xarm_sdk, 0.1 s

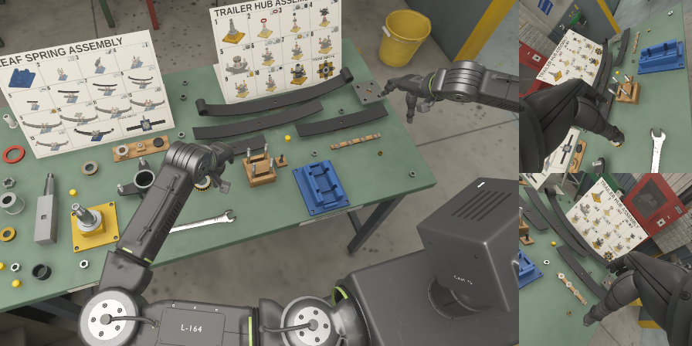R 509 -212 254, 1 0 -100, 98 21 1, 81, tips 13 -10 103, 18 89 104, 3 90 105, -11 90 102, -24 88 86. L 476 254 201, 0 0 -100, -71 71 0, 42, tips 13 -1 106, 13 -75 108, 5 -37 62, -8 -34 55, -18 -33 50. Base. Camera 39 324 988, 45 -17 -88, -29 -96 3
right.set_servo_cartesian([509.2, -211.7, 254.1, 179.6, 0.2, 102.1])
right.set_gripper_position(850)
right.move_thumb(12.5, -10.4, 103.3)
right.move_index(17.7, 89.0, 104.3)
right.move_middle(3.3, 89.6, 105.3)
right.move_ring(-10.5, 89.9, 102.2)
right.move_little(-23.7, 87.8, 85.8)
left.set_servo_cartesian([476.3, 253.9, 200.7, 179.9, 0.0, -134.9])
left.set_gripper_position(443)
left.move_thumb(12.8, -1.3, 106.3)
left.move_index(13.2, -74.9, 107.5)
left.move_middle(5.3, -37.0, 61.5)
left.move_ring(-8.3, -34.2, 54.9)
left.move_little(-17.8, -32.9, 49.6)
base.move(0.0, 0.0, 0.0)

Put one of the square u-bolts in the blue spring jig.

right.set_servo_cartesian([476.8, -267.0, 240.6, 180.1, 0.0, 109.3])
right.move_thumb(12.5, -10.3, 103.3)
left.set_servo_cartesian([488.8, 224.1, 183.9, 179.9, 0.0, -145.5])
left.set_gripper_position(512)
left.move_thumb(12.8, 0.2, 105.4)
left.move_index(13.2, -78.9, 106.6)
left.move_middle(5.3, -36.9, 61.8)
left.move_ring(-8.3, -34.0, 54.6)
left.move_little(-18.1, -32.9, 49.5)
base.move(0.1, -0.1, 0.0)
